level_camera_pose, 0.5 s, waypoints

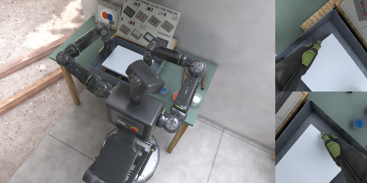R 74 1067 943, -65 63 42, 63 76 -17, 27, tips 55 104 74, 27 139 101, 5 153 102, -17 144 98, -40 123 85. L -79 1065 1025, 73 63 -27, 50 -76 -42, 26, tips 56 -103 74, 26 -138 102, 4 -150 106, -17 -141 102, -40 -123 85. Base. Camera 2002, 5 84 55, 100 -6 0
R518767486435563542563576483027t500500500i500500500m500500500r500500500l500500500 L480766506573563473550424458026t500500500i500500500m500500500r500500500l500500500 B500500500

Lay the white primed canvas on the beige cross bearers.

R520754485434562543562577484026t502500500i499498502m500501499 L477758508574561472548423458025i500498497m500499498r500496496 B500499500
